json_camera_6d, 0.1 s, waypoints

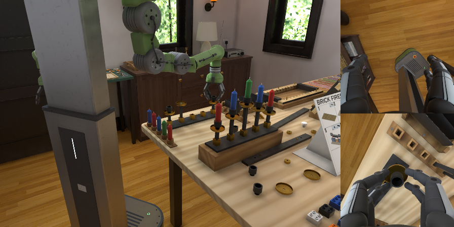R 255 -95 1432, 2 92 39, 92 13 -36, 33, tips 18 -24 146, 18 25 146, -18 24 147, -18 -25 147. L -680 -79 1405, 2 92 39, 94 -15 30, 126, tips 18 74 147, 18 -74 147, -18 -74 147, -18 74 147. Base. Camera 599, -2 -92 -40
{"right": {"position": [0.255, -0.095, 1.432], "rotation": [0.384, -0.372, 0.845, 0.923, 0.133, -0.361], "gripper": 0.033, "thumb": [0.018, -0.024, 0.146], "index": [0.018, 0.025, 0.146], "middle": [-0.018, 0.024, 0.147], "ring": [-0.018, -0.025, 0.147]}, "left": {"position": [-0.680, -0.079, 1.405], "rotation": [-0.332, -0.366, 0.869, 0.943, -0.146, 0.299], "gripper": 0.126, "thumb": [0.018, 0.074, 0.147], "index": [0.018, -0.074, 0.147], "middle": [-0.018, -0.074, 0.147], "ring": [-0.018, 0.074, 0.147]}, "base": [0.000, 0.000, 0.000]}

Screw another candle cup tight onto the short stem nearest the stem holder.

{"right": {"position": [0.255, -0.095, 1.432], "rotation": [0.386, -0.371, 0.844, 0.922, 0.134, -0.363], "gripper": 0.024, "thumb": [0.018, -0.019, 0.146], "index": [0.018, 0.021, 0.146], "middle": [-0.018, 0.019, 0.147], "ring": [-0.018, -0.020, 0.147]}, "left": {"position": [-0.679, -0.079, 1.404], "rotation": [-0.332, -0.366, 0.869, 0.943, -0.147, 0.299], "gripper": 0.126, "thumb": [0.018, 0.074, 0.147], "index": [0.018, -0.074, 0.147], "middle": [-0.018, -0.074, 0.147], "ring": [-0.018, 0.074, 0.147]}, "base": [0.000, 0.001, 0.000]}
